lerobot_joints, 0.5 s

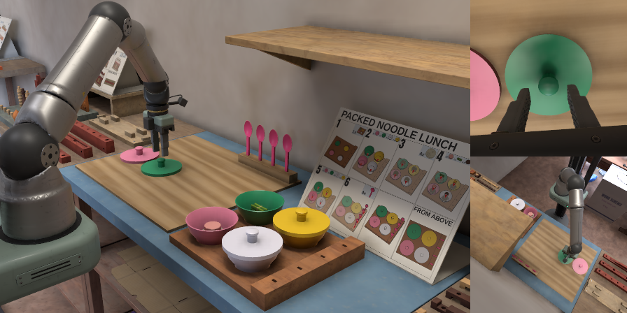R joints -29 51 11 80 -10 50 42, 536 360 73, -1 0 -100, 1 -100 0, 44. Torso joints 499. Base. Camera -238 -1023 650, 57 74 -36, 79 -62 -2
{"j1.pos": -29.1, "j2.pos": 50.8, "j3.pos": 10.8, "j4.pos": 80.5, "j5.pos": -10.5, "j6.pos": 49.9, "j7.pos": 42.4, "grip.pos": 40, "t1.pos": 499.4, "forward.pos": 0.0, "left.pos": 0.0, "turn_left.pos": 0.0}

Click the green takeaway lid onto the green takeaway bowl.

{"j1.pos": -29.9, "j2.pos": 54.0, "j3.pos": 9.8, "j4.pos": 80.6, "j5.pos": -11.1, "j6.pos": 46.4, "j7.pos": 43.0, "grip.pos": 40, "t1.pos": 499.4, "forward.pos": 0.0, "left.pos": -0.1, "turn_left.pos": 0.0}
